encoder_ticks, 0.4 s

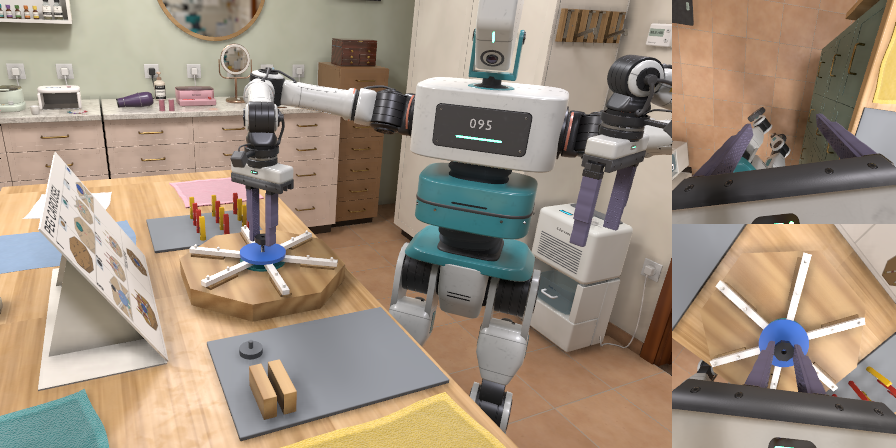R joints 114 71 -114 106 -83 88 -139, 422 -386 978, 0 0 -100, -15 -99 0, 33. L joints 112 58 -85 118 112 -106 -54, 364 248 1107, 0 0 -100, 89 -45 0, 115. Torso joints 384. Base. Camera 1314 146 1442, -86 -35 -38, -39 92 5
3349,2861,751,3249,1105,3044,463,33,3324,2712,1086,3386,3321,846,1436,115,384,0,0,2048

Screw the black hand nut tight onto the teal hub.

3335,2861,747,3250,1096,3027,464,0,3324,2712,1086,3386,3321,846,1436,115,384,0,0,2048
